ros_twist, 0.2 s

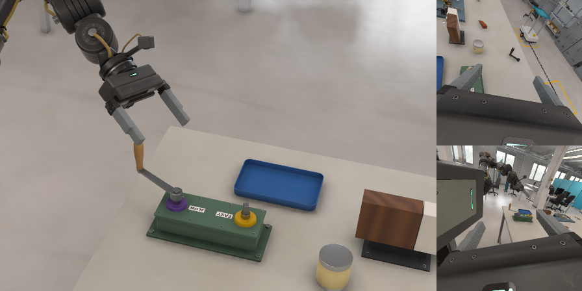R 343 -74 361, -27 96 -7, 86 27 44, 110. L 363 503 307, 87 -2 -50, 7 -98 17, 110. Base. Camera 1176 -216 1086, -54 58 -60, 72 70 3

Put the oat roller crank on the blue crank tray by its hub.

right_twist: {linear: {x: 0.000, y: 0.002, z: 0.002}, angular: {x: 0.00, y: 0.00, z: 0.00}}
right_gripper: {position: 0.110}
left_twist: {linear: {x: 0.000, y: 0.000, z: 0.000}, angular: {x: 0.00, y: 0.00, z: 0.00}}
left_gripper: {position: 0.110}
cmd_vel: {linear: {x: 0.000, y: 0.000}, angular: {z: 0.00}}
